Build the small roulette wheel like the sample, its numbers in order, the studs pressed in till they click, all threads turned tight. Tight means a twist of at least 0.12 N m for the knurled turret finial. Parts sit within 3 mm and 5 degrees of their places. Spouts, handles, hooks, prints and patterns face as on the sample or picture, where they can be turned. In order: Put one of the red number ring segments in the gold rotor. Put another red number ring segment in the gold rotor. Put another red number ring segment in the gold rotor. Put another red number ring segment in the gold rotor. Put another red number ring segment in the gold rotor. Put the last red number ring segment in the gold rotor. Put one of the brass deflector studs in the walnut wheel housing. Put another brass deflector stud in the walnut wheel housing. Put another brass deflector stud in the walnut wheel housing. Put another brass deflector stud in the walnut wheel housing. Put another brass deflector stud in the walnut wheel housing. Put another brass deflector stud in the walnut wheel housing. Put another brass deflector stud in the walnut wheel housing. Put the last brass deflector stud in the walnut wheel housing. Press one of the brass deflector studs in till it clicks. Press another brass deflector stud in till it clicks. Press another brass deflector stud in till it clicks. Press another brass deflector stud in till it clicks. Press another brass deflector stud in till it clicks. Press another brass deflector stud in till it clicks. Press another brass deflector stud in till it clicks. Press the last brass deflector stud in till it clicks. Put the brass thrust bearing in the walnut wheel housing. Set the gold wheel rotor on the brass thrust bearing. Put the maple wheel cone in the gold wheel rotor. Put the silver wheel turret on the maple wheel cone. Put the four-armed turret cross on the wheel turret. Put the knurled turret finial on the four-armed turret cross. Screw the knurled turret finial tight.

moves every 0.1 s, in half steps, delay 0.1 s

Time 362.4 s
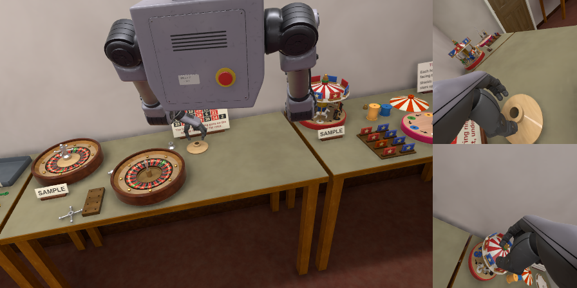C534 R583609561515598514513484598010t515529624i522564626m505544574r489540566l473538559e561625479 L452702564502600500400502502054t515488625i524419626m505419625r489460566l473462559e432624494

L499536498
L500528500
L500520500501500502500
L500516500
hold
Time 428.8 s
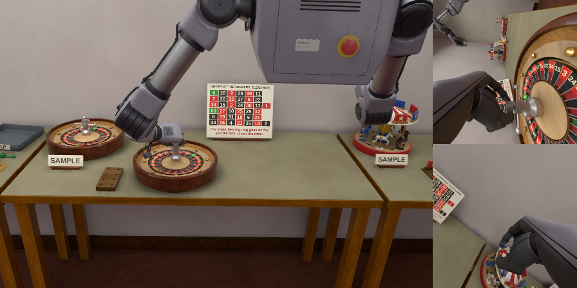C525 R635580610513598516501484599010t515529624i522564626m505544574r489540566l473538559e622595525 L462657585502564577402518488010t515471624i522436625m505455563r488457556l472460551e449589477

Lt500501500i500501500
Li500499500
L499500498
Lt500501500i500500499
Li500500499
Lt500505500i500496500m500500501
Li500495500m500501505r500502504l500501504
Lm500501506r500503507
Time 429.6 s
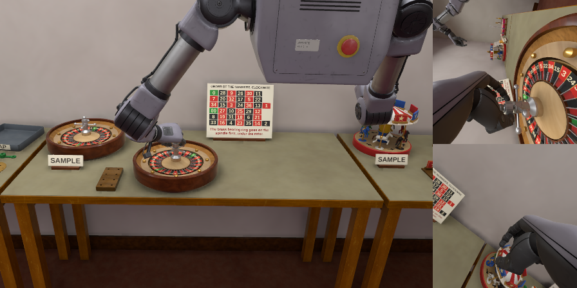C525 R635580610513598516501484599010t515529624i522564626m505544574r489540566l473538559e622595525 L462657584502564577402518488017t515476624i522431625m505456564r488457557l472461552e449589477

Lm500500506l500501505
Lm500500506r500501505l500501504
Lt500501501m500500505r500500503l500501504
Lm500500504r500500503
hold
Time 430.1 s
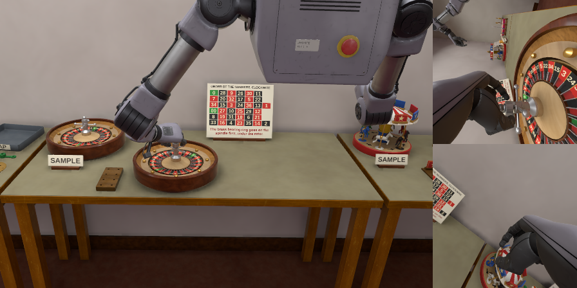C525 R635580610513598516501484599010t515529624i522564626m505544574r489540566l473538559e622595525 L462657584502564577402518488020t515478625i523429625m505456574r489460566l473462559e448589477

hold
L500480500
L500460500
L500452500
L500454500
L500464500
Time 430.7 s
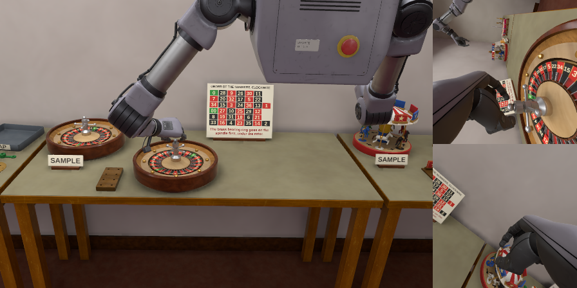C525 R635580610513598515501484599010t515529624i522564626m505544574r489540566l473538559e622595525 L462649584502564577402518488020t515478625i523429625m505456574r489460566l473462559e443584474

L500474500
L500486500
hold
hold
hold
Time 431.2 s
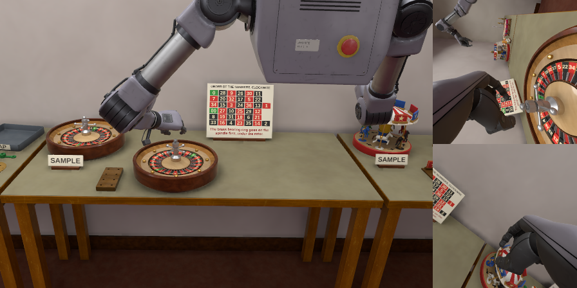C525 R635580610513598516501484599010t515529624i522564626m505544574r489540566l473538559e622595525 L462644584502564577402518488020t515478625i523429625m505456574r489460566l473462559e441582473

Lt500501500i500499501m500500501
Lt500508501i501490502m500499511
Lt500520501i502480502m500488533
Lt500529499i503471499m500459547
Lt500526497m500446538
Li501486497m500451517
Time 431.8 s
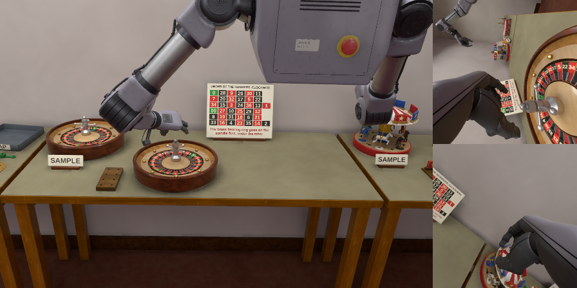C525 R635580610513598516501484599010t515529624i522564626m505544574r489540566l473538559e622595525 L462644584502564577402518488079t515505625i525400626m505422623r489460566l473462559e441582473

Lm500472502
hold
Lt500501500
hold
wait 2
L501484502496498497500t500491502i500503501m500504500
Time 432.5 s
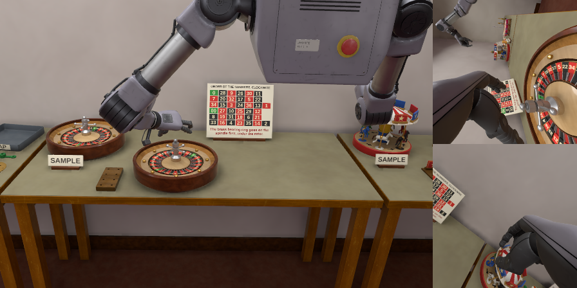C525 R635580610513598516501484599010t515529624i522564626m505544574r489540566l473538559e622595525 L462644584502564577402518488096t515512623i526395624m505394625r489460566l473462559e441582473

L501468502490496494500t500488501i499507501m500507500
L499466503483494493500t500486501i499510501m500510500
L499472503477492492500t500488500i499510500m500510500
L500478504474490489500t500489500i499509500m500511500
L500482504470486487500t500489500i499510500m500511500
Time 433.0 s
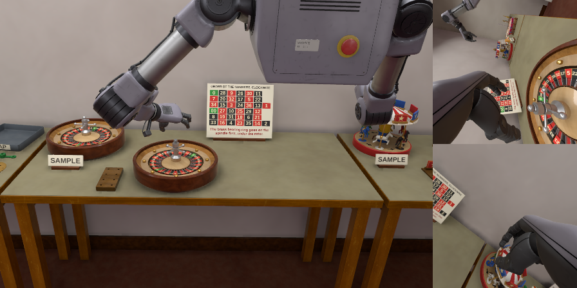C525 R635580610513598516501484599010t515529624i522564626m505544574r489540566l473538559e622595525 L462638584503574567404522480074t515495624i525407626m505406625r489460566l473462559e437579473

L500486504470484487500t500494500i499510500m500511500
L500488504468484488500t500495500i499510500m500511500
L500488504468484488500t500497500i500503500m500505500
L500490504469482489500t500497500i500504500m500505500
L500492504470482491500t500501500i500501500m500501500
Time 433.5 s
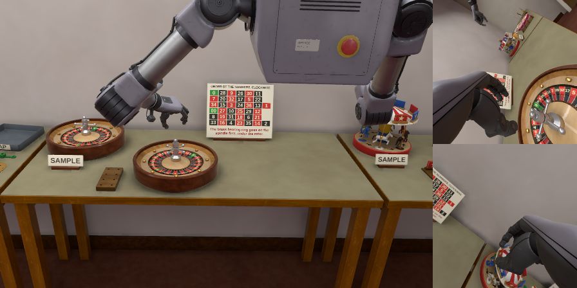C525 R635580610513598516501484599010t515529624i522564626m505544574r489540566l473538559e622595525 L461635585504589544411524460051t515486624i524419626m505420625r489460566l473462559e438580477

L500494504468480492500t500494499i500505499m500504499r500500499l500500499
L501494506468478492500t500498500i500502500m500501500r500501500l500501500
L500496504471478493500t500494500i500504500m500503500r500500499l500500499
L500496504471478493500t500501500i500499500m500500501r500500501l500500501
L500496504472478495500
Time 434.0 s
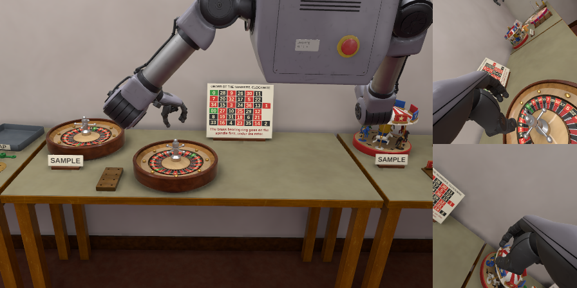C525 R635580610513598516501484599010t515529624i522564626m505544574r489540566l473538559e622595525 L462634585505598519423516439042t515481624i523424626m505424625r489460566l473463559e442584483

L500496504472476495500i500499500m500499500
L500498504472474495500
L500498504473474496500
L500498504474474498500
L500498504474474498500
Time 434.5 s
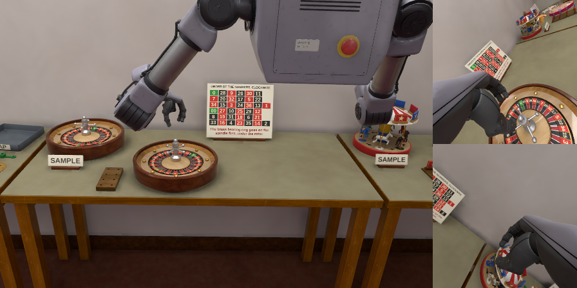C525 R635580610513598516501484599010t515529624i522564626m505544574r489540566l473538559e622595525 L462633585509599495439501420045t515483624i523423625m505423625r489460567l473462560e448588490

L497500504474472498500
L499500503477472499500
L499500503478472501500
L500502504478472501500
L500500504478470501500
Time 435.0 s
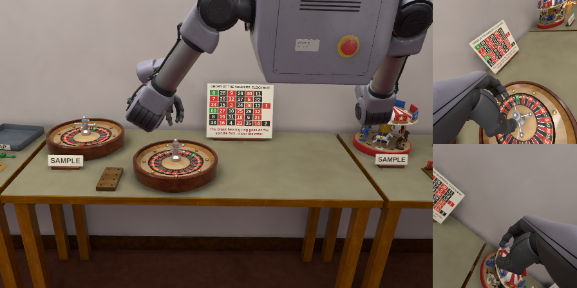C525 R635580610513598516501484599010t515529624i522564626m505544574r489540566l473538559e622595525 L461633585514596475462482409045t515483624i523423625m505423625r489460567l473462560e454591496

L499500503479470502500
L498502501479470502500
L499502503480470504500
L499502503480468504500
L499502503482468505500
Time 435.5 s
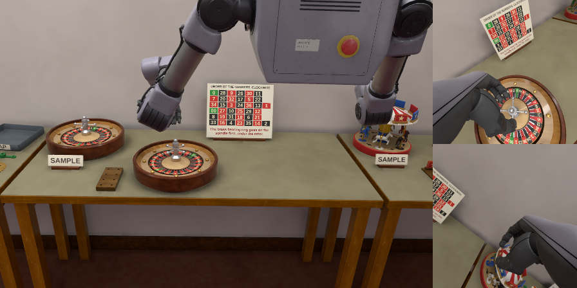C525 R635580610513598516501484599010t515529624i522564626m505544574r489540566l473538559e622595525 L461633585521590462489464408045t515483624i523423625m505423625r489460567l473462560e460594503

L498502501482468505500
L498502501483468507500
L498502501483468507500
L498502501484466509500
L498502501486466508500
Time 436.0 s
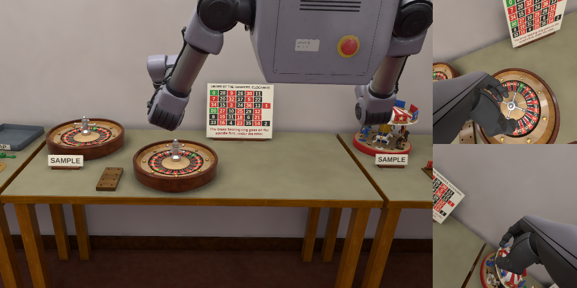C525 R635580610513598516501484599010t515529624i522564626m505544574r489540566l473538559e622595525 L461634585530585456518450416045t515483624i523423625m505423625r489460567l473462560e466595508

L500502500487466509500
L500504500487466509500
L500504500490468510500
L498502501490466510500
L499502498491466512500
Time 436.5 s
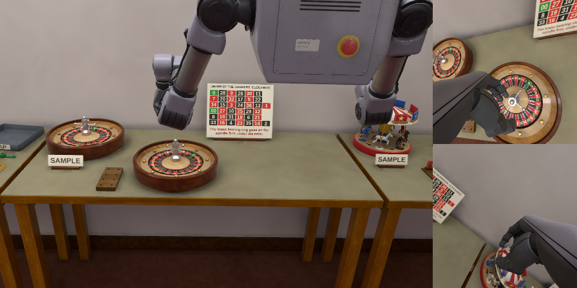C525 R635580610513598516501484599010t515529624i522564626m505544574r489540566l473538559e622595525 L461634586537583457547444432045t515483624i523423625m505423625r489460567l473462560e471596511

L500504500491466512500
L502504499491468512500
L500502500491468514500
L499504498492466515500
L499504498495466516500
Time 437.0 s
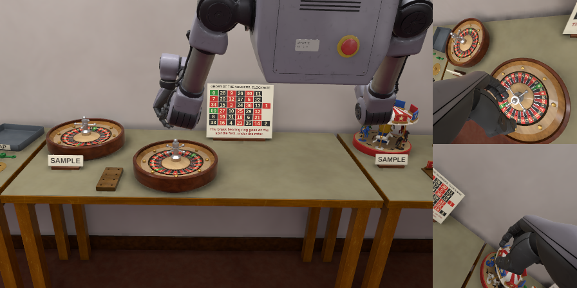C525 R635580610513598516501484599010t515529624i522564626m505544574r489540566l473538559e622595525 L461635586540584462572446456045t515483624i523423625m505423625r489460567l473462560e478597514

L501504497497466515500
L502504499497468515500
L500504500
L500502500499494503500
hold
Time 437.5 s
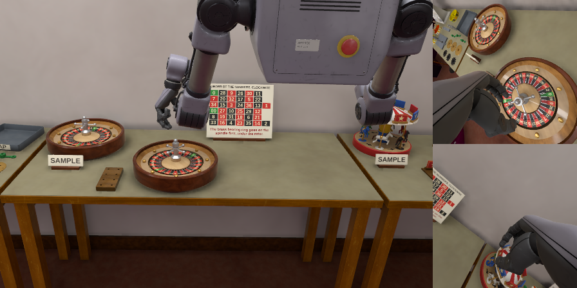C525 R635580610513598516501484599010t515529624i522564626m505544574r489540566l473538559e622595525 L461636586539587470585454476045t515483624i523423625m505423625r489460567l473462560e482598516

hold
hold
hold
L500502500499488507500
L500504500499474514500
L502506499499466519500
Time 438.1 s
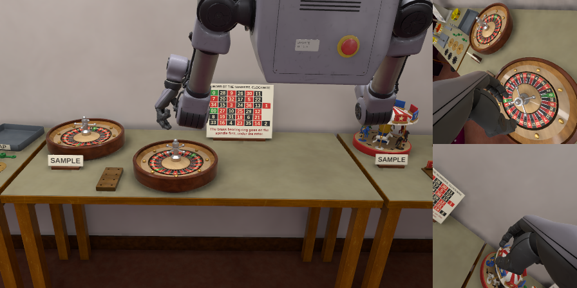C525 R635580610513598516501484599010t515529624i522564626m505544574r489540566l473538559e622595525 L461636586538588472588457482045t515483624i523423625m505423625r489460567l473462560e484598516

L501506497501466518500
L503506496501468518500
L501508497502468520500
L503508501502468520500
L502510499504468520500
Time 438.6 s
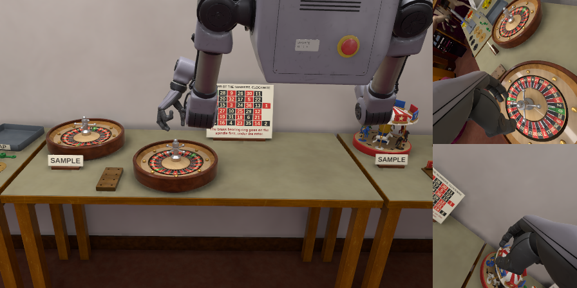C525 R635580610513598516501484599010t515529624i522564626m505544574r489540566l473538559e622595525 L461638585529594483596473511045t515483624i523423625m505423625r489460567l473462560e491598518

L504512498504470520500
L503514496504470520500
L504516498507470521500
L504520498508472523500
L504524498507474521500
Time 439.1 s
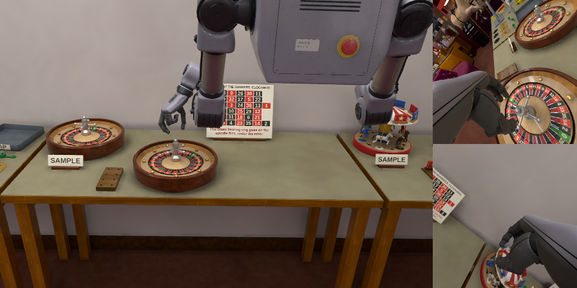C525 R635580610513598516501484599010t515529624i522564626m505544574r489540566l473538559e622595525 L461642586513599494592490537045t515483624i523423625m505423625r489460567l473462560e497599518

L504528498506476519500
L503532501505482513500
L502532499505488509500
L500526500503494505500
L500518500
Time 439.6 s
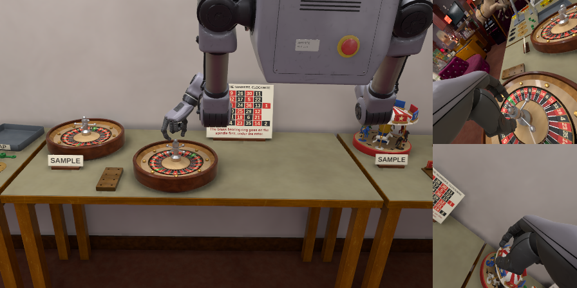C525 R635580610513598516501484599010t515529624i522564626m505544574r489540566l473538559e622595525 L461650585501600500586499552045t515483624i523423625m505423625r489460567l473462560e500598519

L500508500
hold
hold
hold
hold
L500508500t500497500i500504500m500503500
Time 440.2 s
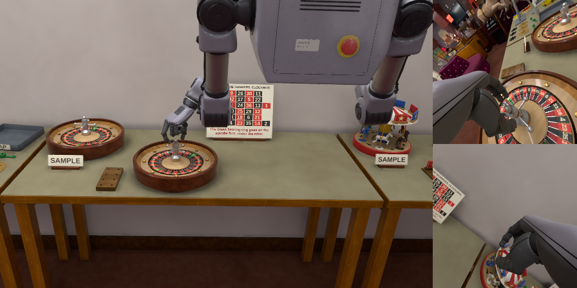C525 R635580610513598516501484599010t515529624i522564626m505544574r489540566l473538559e622595525 L462652585500600500586500552045t515483624i523423625m505423625r489460567l473462560e500598519

L500514500t500495500i500505500m500505500
L502516499i499505500m500505500
L502516499t500496500i500504500m500505500
L500514500t500501500i500501500m500501500
L500510500t500495499i500503499m500502499r500500499l500500499
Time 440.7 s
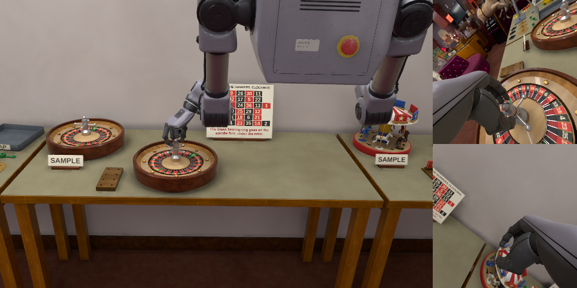C525 R635580610513598515501484599010t515529624i522564626m505544574r489540566l473538559e622595525 L462656585500600500586500552034t515478624i523429625m505429625r489460567l473462560e500598519

Lt500500501i500501500m500501500
Lt500499500i500501500
Lt500493499i500504499m500504499r500500499l500500499
Lt500499500i500499500m500500501r500500501l500500501
Li500501500m500501500r500500501l500500501
Lt500499501i500502501m500503501
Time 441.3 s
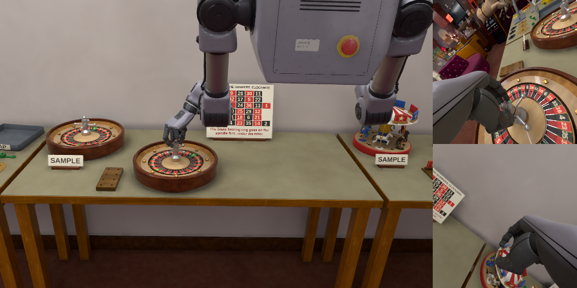C525 R635580610513598516501484599010t515529624i522564626m505544574r489540566l473538559e622595525 L462656585500600500586500552029t515475624i522431625m505431625r489460566l473462560e500598519

Lt500496500m500505500
Lt500495500i500505500m500505500
Lt500495500i499506500m500506500
Lt500501500i499506500m500505500
Lt500498499i500501499m500501499
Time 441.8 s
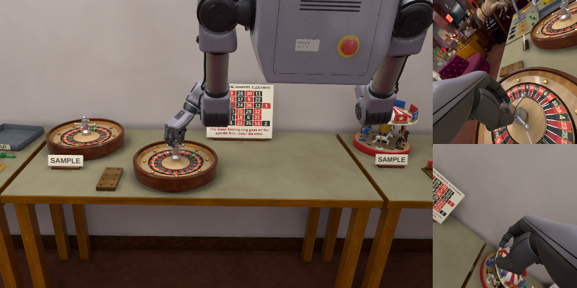C525 R635580610513598516501484599010t515529624i522564626m505544574r489540566l473538559e622595525 L462656585500600500586500552020t515472625i522437626m505438626r489460566l473462560e500598519

Lt501487496i500505498m500504497r500500498l500500499
Lt502476492i499509496m500508495r500500497l500500497
Lt503471489i499514495m500512494
L500500500500504500500m500512495r500500497
L500498500500522500500r500500497l500500498
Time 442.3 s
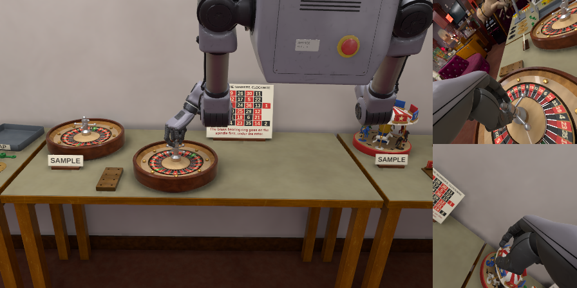C525 R635580610513598516501484599010t515529624i522564626m505544574r489540566l473538559e622595525 L462656585500600500586500551016t514469624i522437625m505439624r489460563l473462557e500598519

L500498500500546500500t504474490l500500498
L500500500500574500500i499514495r500500497l500500498
L500500500500598500500l500500498
L500500500502610499500r500499497l500499498
L500500500502612499500
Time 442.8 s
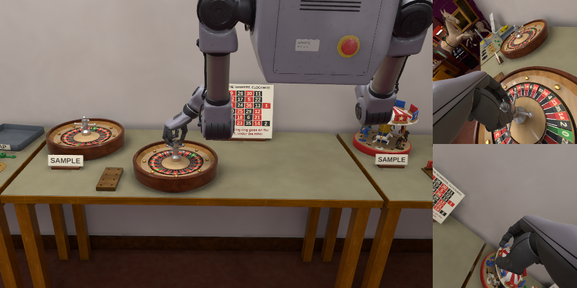C525 R635580610513598515501484599010t515529624i522564626m505544574r489540566l473538559e622595525 L462656585501600499599499483016t514469624i522437625m505439625r489460559l473462554e501604501

L500500500502612499500t504474490r500499498l500499498
L502500499503610501500
L502500499502612499500
L500500500500612500500r500499499l500499499
L500500500500610500500
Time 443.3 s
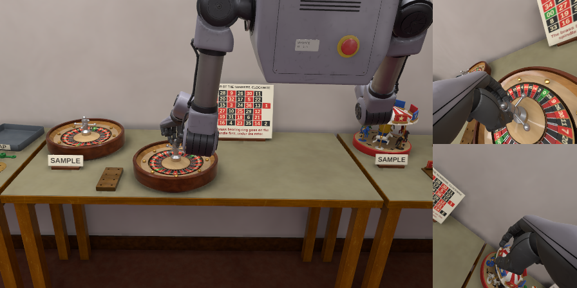C525 R635580610513598515501484599010t515529624i522564626m505544574r489540566l473538559e622595525 L462656585499600500537500407016t515469624i522437625m505439625r488458557l473461552e485604482

L502500499499610498500
L500500500499612498500
L502500499499612498500
L501500497499612498500
L499500498498612496500
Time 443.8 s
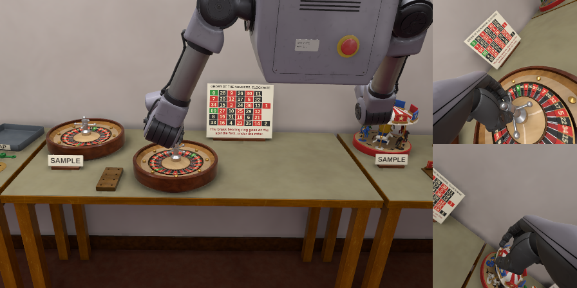C525 R635580610513598516501484599010t515529624i522564626m505544574r489540566l473538559e622595525 L462656585498600500441499419016t515469624i522437625m505439625r488458556l472460551e462597488

L499500498498612496500
L501500497499610498500
L501500497497612499500
L499500498497612499500
L499500498498610501500
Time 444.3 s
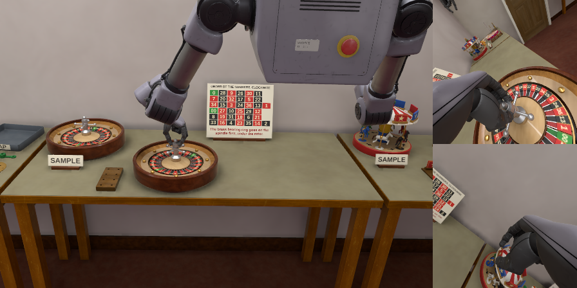C525 R635580610513598516501484599010t515529624i522564626m505544574r489540566l473538559e622595525 L462656585500600501400500508016t515469624i522437625m505439625r488458556l472460551e464591517

L499500498498608501500
L501500497498590501500
L501498497498564501500
L499500498498536501500
L499500498
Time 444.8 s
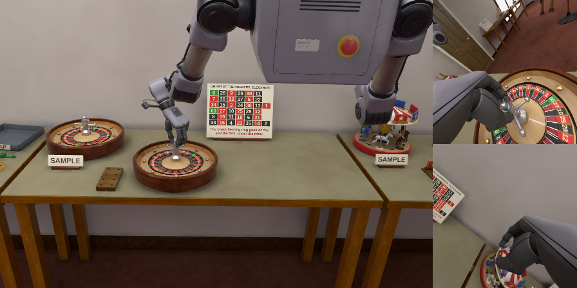C525 R635580610513598516501484599010t515529624i522564626m505544574r489540566l473538559e622595525 L462656585501600500428501570016t515470624i522437625m505439625r488458556l472460551e476584537

L498500496501502502500
hold
hold
Lt502480493i499511496m500508496r500499500
Lt501493498i500504499m500503499r500499500
Lt500501500i500499500m500499500r500501500
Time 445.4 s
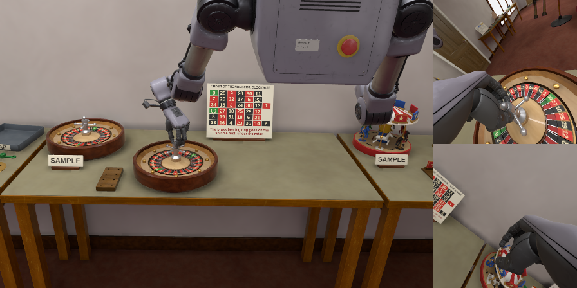C525 R635580610513598516501484599010t515529624i522564626m505544574r489540566l473538559e622595525 L462656585500600500429500571017t515470624i522437625m505439625r488457556l472460551e476584536

Lr500501500
Li500499500m500499500
Lt500500499i500499500m500499500
Lt500502500i500497500m500497500
Lt501504500i500496500m500495500
L500500500i500498500
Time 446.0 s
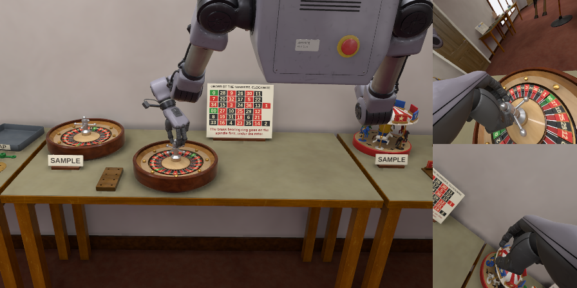C525 R635580610513598516501484599010t515529624i522564626m505544574r489540566l473538559e622595525 L461656585500600500429500570025t515474624i522433625m505435625r488458556l472460551e476584536

Lt500502500i500499500m500497500r500501502l500501502
L501500502500496500500t499500500i500499500m500498500r500501505l500501504
L500500500500478500500r500500506l500501505
L500500500500456500500t500499500r500501506l500501505
L497500499500428500500r500501505l500501504
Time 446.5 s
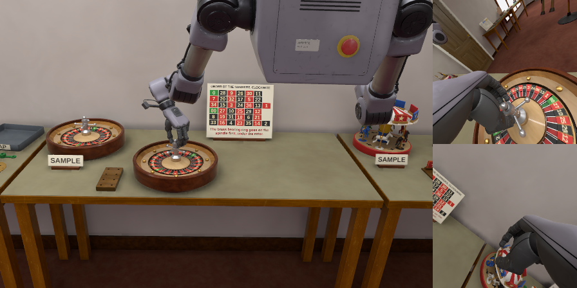C525 R635580610513598516501484599010t515529624i522564626m505544574r489540566l473538559e622595525 L462656585500600500419500558029t515476624i522431625m505431625r489459562l473462556e474586533

L499500498500406500500
L499500498502396499500r500500502
L501502497502392499500l500500501
L502500499501394497500
L502500499501392497500
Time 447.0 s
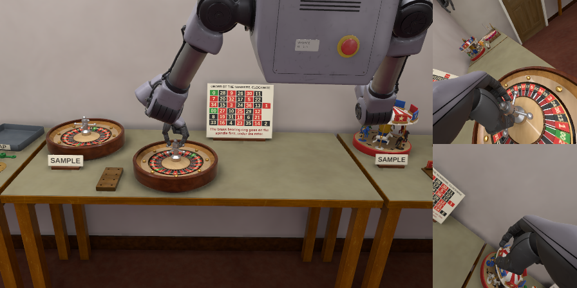C525 R635580610513598515501484599010t515529624i522564626m505544574r489540566l473538559e623595525 L461656585499600499404499471029t515475624i522431625m505431625r489460566l473462559e461593506

L502500499502392499500
L503500501503394501500
L503500501504392500500
L503500501504392500500
L503500501503394501500
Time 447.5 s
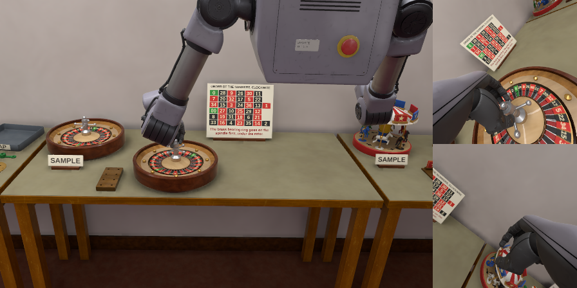C525 R635580610513598515501484599010t515529624i522564626m505544574r489540566l473538559e622595525 L462656585501600499470499405029t515475624i522431625m505431625r489460566l473462559e466599484

L504500503501392502500
L503500501501394502500
L501500502501394502500
L499500503499394503500
L500498504499394503500
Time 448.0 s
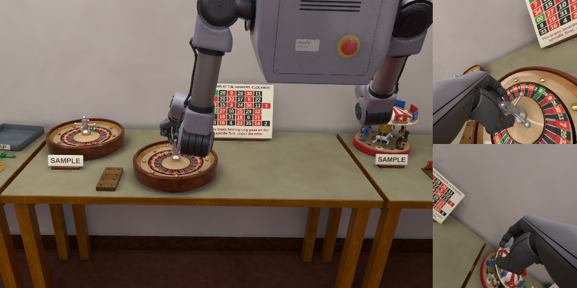C525 R635580610513598516501484599010t515529624i522564626m505544574r489540566l473538559e622595525 L462657585502600500561499421029t515475624i522431625m505431625r489460566l473462559e490605485

L502498504499392503500
L501500502499392503500
L501500502497392504500
L501498502497396504500
L499498503499414503500
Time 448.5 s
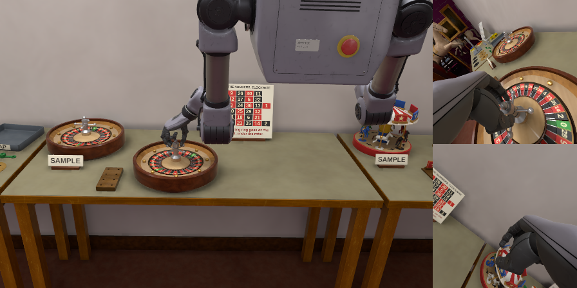C525 R635580610513598516501484599010t515529624i522564626m505544574r489540566l473538559e622595525 L462656585501600501600499507029t515475624i522431625m505431625r489460566l473462559e501603506

L498498501498440501500
L499498498498466501500
hold
hold
hold
